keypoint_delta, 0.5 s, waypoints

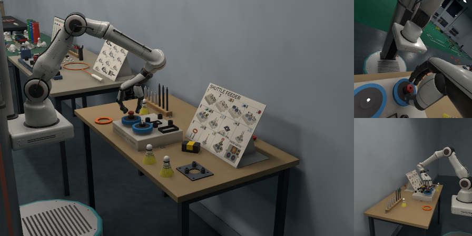R -232 738 2132, 0 100 0, -98 0 18, 40, tips 21 35 177, 33 97 178, 8 97 178, -14 58 88, -31 57 79. Base. Camera 875, 0 35 94, 100 0 0

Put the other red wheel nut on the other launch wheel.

R500486500500500500500500500t500500500i500500500m500500500r500500505l501500504 B500500501
